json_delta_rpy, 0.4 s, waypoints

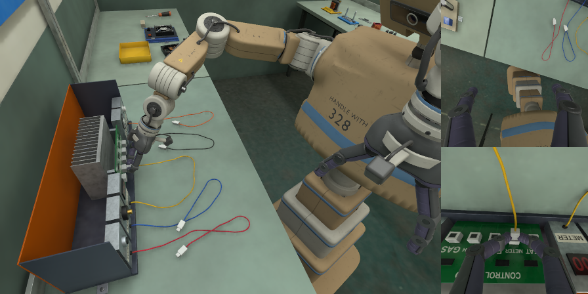R 605 -392 68, 49 -15 -86, 32 95 2, 8, tips 0 -12 145, 0 12 145. L 388 126 353, 0 0 -100, 0 -100 0, 126, tips 0 75 146, 0 -74 147. Base. Camera 672 146 646, -43 -55 -71, -81 59 4

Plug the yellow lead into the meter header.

{"right": {"position": {"x": -2.4, "y": 1.4, "z": -0.5}, "rotation": {"roll": 0.0, "pitch": -0.8, "yaw": -0.2}, "grip": 0.00, "thumb": {"thumb_x": 0.0, "thumb_y": 28.8, "thumb_z": -15.9}, "index": {"index_x": 0.0, "index_y": -39.0, "index_z": -26.0}}, "left": {"position": {"x": 2.3, "y": -0.7, "z": -0.5}, "rotation": {"roll": 0.0, "pitch": 0.1, "yaw": 0.0}}, "base": {"forward": 0.1, "left": 0.0, "turn_left": 0.0}}
